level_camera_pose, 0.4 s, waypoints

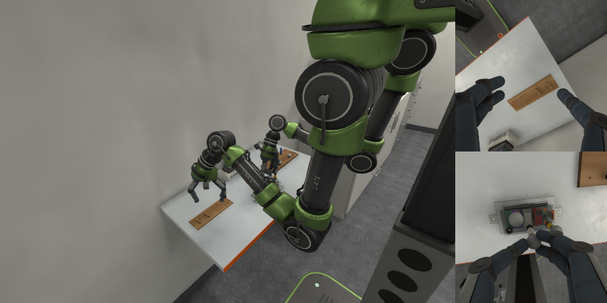R 144 624 832, 7 99 9, 71 -11 69, 8, tips 0 -11 143, 12 15 146, -12 13 145. L -118 551 603, 0 100 0, -100 0 -7, 76, tips 0 47 145, 12 -46 147, -12 -46 147. Base. Camera 1611, -5 51 86, 100 9 0
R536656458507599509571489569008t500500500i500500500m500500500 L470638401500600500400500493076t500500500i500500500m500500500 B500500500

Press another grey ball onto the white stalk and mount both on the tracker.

R536658458507599509571489569000t500520490i500480491m500482493 Lt500501500i500499500
